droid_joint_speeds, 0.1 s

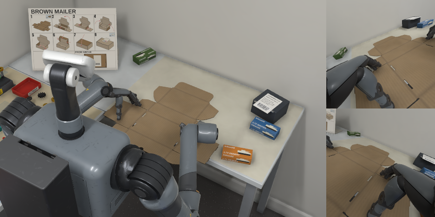R joints 9 19 -18 106 24 -64 28, 582 -134 822, 0 36 -93, 100 7 3, 96, tips 17 -13 122, 29 106 123, 6 107 125, -18 107 121. L joints 13 25 -12 100 41 -65 13, 599 188 822, -5 -35 -94, -98 21 -2, 96, tips 17 13 122, 29 -106 123, 6 -107 125, -18 -108 121. Torso joints 649. Base. Camera -505 -554 2035, 66 34 -67, 48 -88 2

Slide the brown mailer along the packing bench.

[-0.02, -0.01, -0.01, 0.01, -0.02, 0.02, 0.00, 0.00, 0.000, 0.000, 0.000, 0.000, 0.000, 0.000, 0.000, 0.000, 0.000, 0.000, 0.000, 0.000, -0.01, 0.00, 0.00, 0.01, 0.00, 0.00, 0.00, 0.00, 0.000, 0.000, 0.000, 0.000, 0.000, 0.000, 0.000, 0.000, 0.000, 0.000, 0.000, 0.000, 0.000, 0.000, 0.000, 0.00]
